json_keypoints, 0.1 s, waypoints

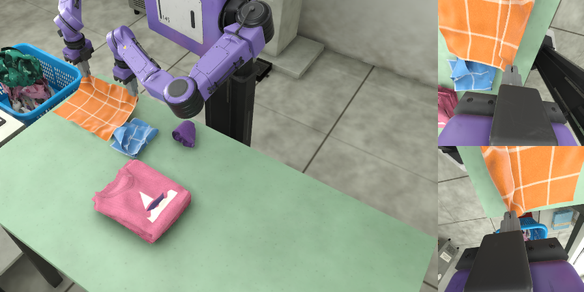R 325 -323 876, 0 0 -100, 99 14 0, 2. L 283 -103 884, 0 0 -100, -99 -15 0, 2. Base. Camera 878 828 1835, -48 -43 -76, -66 75 0
{"right": {"points": [325.3, -322.8, 995.9, 314.1, -324.2, 876.0, 335.8, -321.0, 875.9]}, "left": {"points": [282.9, -102.9, 1004.0, 272.1, -104.7, 884.0, 293.7, -101.3, 884.0]}, "base": [0.0, 0.0, 0.000]}

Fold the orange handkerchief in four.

{"right": {"points": [325.7, -322.4, 996.2, 315.3, -323.6, 876.3, 335.0, -320.5, 876.2]}, "left": {"points": [283.7, -102.7, 1004.4, 273.2, -104.3, 884.4, 294.1, -101.3, 884.4]}, "base": [0.5, 0.0, 0.000]}
